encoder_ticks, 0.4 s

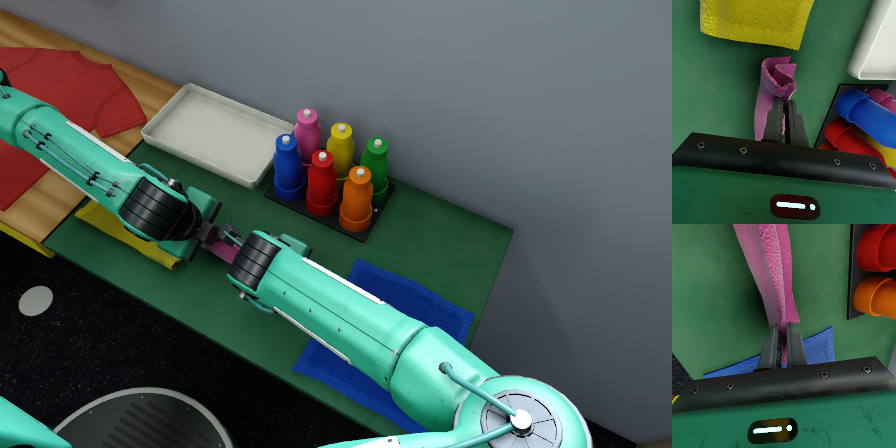R joints 108 51 -124 129 -118 63 -3, 508 -221 82, 37 2 -93, 93 -1 37, 7. L joints 80 14 -92 111 56 -92 7, 513 -47 84, 39 -1 -92, 92 -1 39, 5. Torso joints 592. Base. Camera 224 -421 841, 47 21 -86, 46 -89 4
3273,2624,632,3520,703,2763,2015,7,2955,2203,1007,3311,2689,997,2122,5,592,0,0,2048

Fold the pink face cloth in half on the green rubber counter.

3218,2642,634,3567,585,2787,2082,6,2934,2197,970,3350,2623,987,2176,3,592,0,0,2048
